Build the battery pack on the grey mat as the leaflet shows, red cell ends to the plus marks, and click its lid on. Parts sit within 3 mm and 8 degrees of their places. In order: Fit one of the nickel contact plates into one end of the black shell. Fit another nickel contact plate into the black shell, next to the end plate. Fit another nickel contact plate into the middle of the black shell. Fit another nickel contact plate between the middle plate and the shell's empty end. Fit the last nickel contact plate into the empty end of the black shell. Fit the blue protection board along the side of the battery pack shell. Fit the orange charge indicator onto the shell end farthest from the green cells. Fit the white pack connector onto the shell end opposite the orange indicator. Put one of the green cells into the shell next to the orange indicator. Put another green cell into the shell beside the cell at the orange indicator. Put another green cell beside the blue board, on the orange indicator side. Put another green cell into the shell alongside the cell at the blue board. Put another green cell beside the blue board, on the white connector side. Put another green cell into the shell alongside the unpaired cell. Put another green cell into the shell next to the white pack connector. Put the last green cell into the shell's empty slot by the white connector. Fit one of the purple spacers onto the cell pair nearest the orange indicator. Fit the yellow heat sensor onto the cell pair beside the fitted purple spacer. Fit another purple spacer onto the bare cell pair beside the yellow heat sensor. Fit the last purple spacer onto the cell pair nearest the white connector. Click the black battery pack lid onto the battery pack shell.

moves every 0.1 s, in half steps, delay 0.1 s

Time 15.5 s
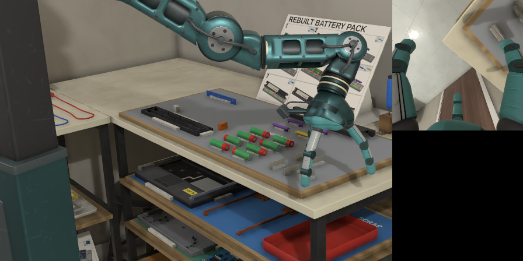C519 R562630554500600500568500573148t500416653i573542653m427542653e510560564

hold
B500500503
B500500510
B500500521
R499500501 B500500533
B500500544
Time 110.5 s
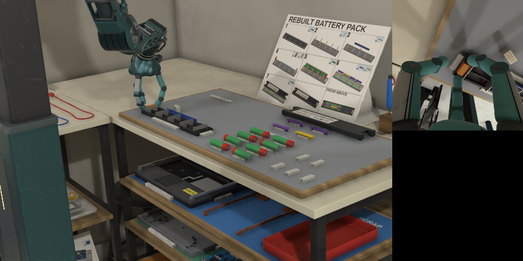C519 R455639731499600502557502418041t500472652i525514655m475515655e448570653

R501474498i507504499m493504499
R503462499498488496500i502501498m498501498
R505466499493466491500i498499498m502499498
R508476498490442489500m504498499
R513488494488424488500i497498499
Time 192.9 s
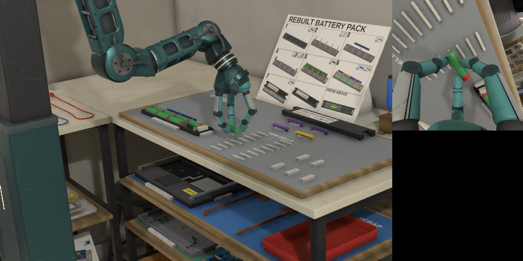C519 R516631647498600499415499553030t500473652i514508655m477513653e448581619

R449480551517582483500
R456490546529582483500
R465498539538580483500
R468502534546578486500
R473502530549578488500
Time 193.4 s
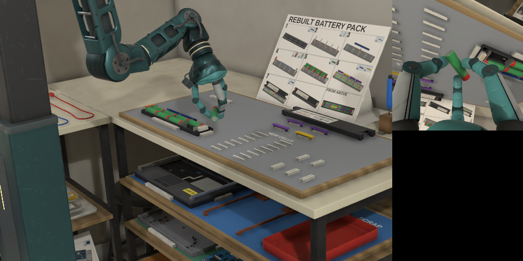C519 R505627659519597517469489595030t500473652i514508655m477513653e443581618

R475502527551576493500
R477504526548576498500
R478504524546578504500
R478504524542580511500
R478504522539580516500
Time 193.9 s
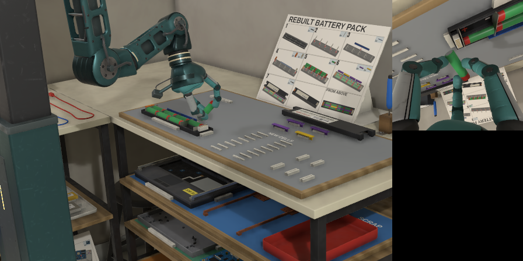C519 R499627666541584535533451581030t500473652i514508655m477513653e438582612

R479504520536582522500
R479504520531584526500
R479504520525582532500
R479506520521582536500
R480508518517580538500
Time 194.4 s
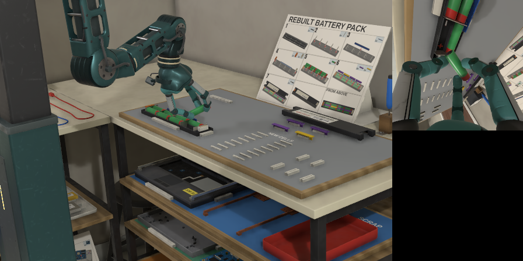C519 R493629671546585525584449521030t500473652i514508655m477513653e439582613

R481510516514578539500
R482510515510568538500
R484512511505556534500
R489520507503540523500
R493526503502524513500
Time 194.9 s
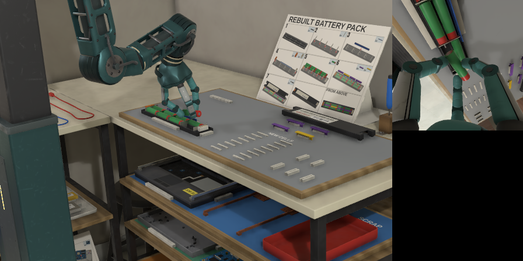C519 R488632675527596510590478463030t500473652i514508655m477513653e442582617

R497518501501510505500
hold
R500500500
hold
hold
R500504500497500498500
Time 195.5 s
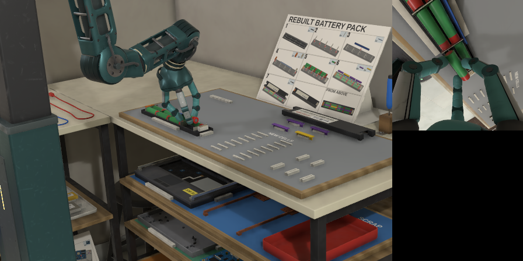C519 R488635675524597508588482457030t500473652i514508655m477513653e442582617

R500506500495500497500
R500506500
R499506502498500499500
R499506502
R499504502
